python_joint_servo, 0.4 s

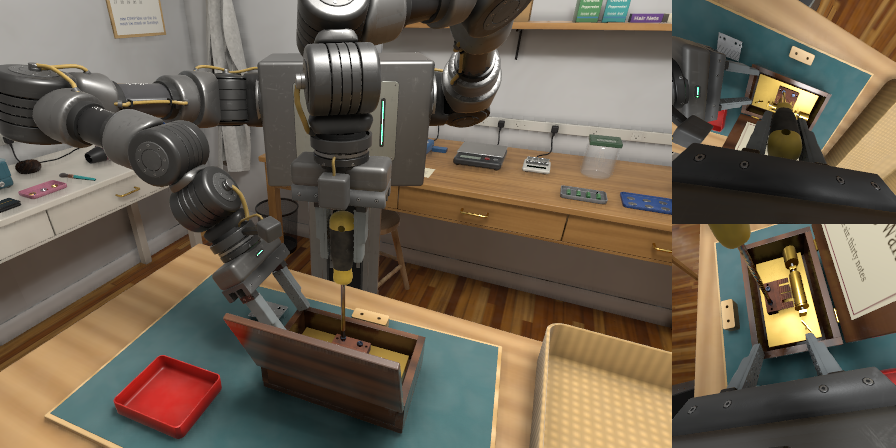R joints 102 35 -106 115 -43 -2 101, 525 -85 82, 21 53 -82, 93 -36 0, 59. L joints 126 -8 -118 72 -70 43 -25, 547 -7 211, 0 1 -100, 24 97 1, 33. Torso joints 681. Camera 1002 -7 488, -88 -2 -47, -1 100 -1
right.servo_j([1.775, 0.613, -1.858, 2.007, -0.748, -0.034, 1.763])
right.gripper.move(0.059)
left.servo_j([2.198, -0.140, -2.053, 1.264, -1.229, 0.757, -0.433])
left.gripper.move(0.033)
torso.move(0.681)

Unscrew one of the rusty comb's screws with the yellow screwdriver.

right.servo_j([1.771, 0.609, -1.861, 2.003, -0.749, -0.035, 1.760])
right.gripper.move(0.060)
left.servo_j([2.189, -0.123, -2.034, 1.278, -1.237, 0.739, 0.511])
left.gripper.move(0.000)
torso.move(0.680)
